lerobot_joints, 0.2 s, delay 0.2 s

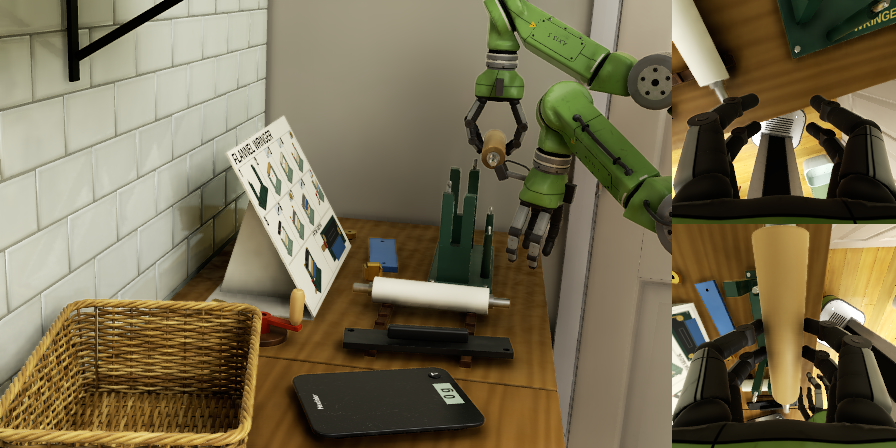R joints -10 38 62 15 114 155 -85, 627 -99 1136, 0 0 -100, -87 -49 0, 37, tips 18 -27 146, 18 26 146, -18 27 146, -18 -27 146. L joints -19 -34 83 70 122 143 -118, 439 79 1002, 14 -3 -99, 17 -98 5, 56, tips 18 36 147, 18 -36 147, -18 -36 147, -18 36 147. Torso joints 771. Base. Camera -243 1455 1442, 61 -75 -26, -77 -64 5
{"right_j1.pos": -10.3, "right_j2.pos": 38.1, "right_j3.pos": 62.2, "right_j4.pos": 15.1, "right_j5.pos": 113.9, "right_j6.pos": 154.6, "right_j7.pos": -84.7, "right_grip.pos": 29, "right_thumb_x.pos": 18.4, "right_thumb_y.pos": -26.6, "right_thumb_z.pos": 145.7, "right_index_x.pos": 18.4, "right_index_y.pos": 26.5, "right_index_z.pos": 145.7, "right_middle_x.pos": -18.4, "right_middle_y.pos": 26.6, "right_middle_z.pos": 145.9, "right_ring_x.pos": -18.4, "right_ring_y.pos": -26.5, "right_ring_z.pos": 145.9, "left_j1.pos": -19.2, "left_j2.pos": -34.4, "left_j3.pos": 83.1, "left_j4.pos": 70.2, "left_j5.pos": 122.2, "left_j6.pos": 143.3, "left_j7.pos": -117.7, "left_grip.pos": 45, "left_thumb_x.pos": 18.4, "left_thumb_y.pos": 36.3, "left_thumb_z.pos": 146.6, "left_index_x.pos": 18.4, "left_index_y.pos": -36.0, "left_index_z.pos": 146.5, "left_middle_x.pos": -18.4, "left_middle_y.pos": -36.0, "left_middle_z.pos": 146.5, "left_ring_x.pos": -18.4, "left_ring_y.pos": 36.0, "left_ring_z.pos": 146.5, "t1.pos": 771.2, "forward.pos": 0.0, "left.pos": 0.0, "turn_left.pos": 0.0}

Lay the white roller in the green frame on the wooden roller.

{"right_j1.pos": -10.4, "right_j2.pos": 38.0, "right_j3.pos": 61.9, "right_j4.pos": 15.4, "right_j5.pos": 114.1, "right_j6.pos": 154.4, "right_j7.pos": -84.5, "right_grip.pos": 18, "right_thumb_x.pos": 18.4, "right_thumb_y.pos": -0.3, "right_thumb_z.pos": 135.2, "right_index_x.pos": 18.4, "right_index_y.pos": -10.3, "right_index_z.pos": 128.5, "right_middle_x.pos": -18.4, "right_middle_y.pos": -11.2, "right_middle_z.pos": 128.2, "right_ring_x.pos": -18.4, "right_ring_y.pos": 11.1, "right_ring_z.pos": 128.3, "left_j1.pos": -3.2, "left_j2.pos": -23.6, "left_j3.pos": 82.8, "left_j4.pos": 59.9, "left_j5.pos": 123.0, "left_j6.pos": 145.2, "left_j7.pos": -119.7, "left_grip.pos": 45, "left_thumb_x.pos": 18.4, "left_thumb_y.pos": 36.9, "left_thumb_z.pos": 146.7, "left_index_x.pos": 18.4, "left_index_y.pos": -36.3, "left_index_z.pos": 146.5, "left_middle_x.pos": -18.4, "left_middle_y.pos": -36.3, "left_middle_z.pos": 146.5, "left_ring_x.pos": -18.4, "left_ring_y.pos": 36.3, "left_ring_z.pos": 146.5, "t1.pos": 771.3, "forward.pos": 0.0, "left.pos": -0.1, "turn_left.pos": 0.0}
